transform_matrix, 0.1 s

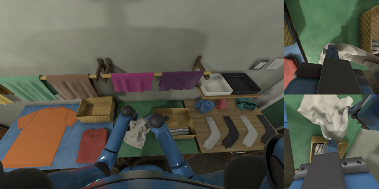R 409 -72 960, 32 7 -95, 85 42 32, 2. L 487 41 908, 26 -10 -96, -38 -93 -1, 2. Base. Head -3 52. Camera 105 -4 1684, 62 -3 -78, -5 -100 0
right matrix: -0.421 0.849 0.318 0.409 0.904 0.421 0.073 -0.072 -0.071 0.318 -0.945 0.960; gripper: 0.002
left matrix: 0.887 -0.378 0.265 0.487 -0.364 -0.926 -0.102 0.041 0.284 -0.006 -0.959 0.908; gripper: 0.002
base: 0.000 0.000 0.000
head: -0.053 0.900

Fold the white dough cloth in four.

right matrix: -0.418 0.838 0.351 0.412 0.904 0.422 0.071 -0.070 -0.088 0.347 -0.934 0.969; gripper: 0.000
left matrix: 0.905 -0.300 0.302 0.479 -0.284 -0.954 -0.096 0.060 0.317 0.001 -0.949 0.923; gripper: 0.000
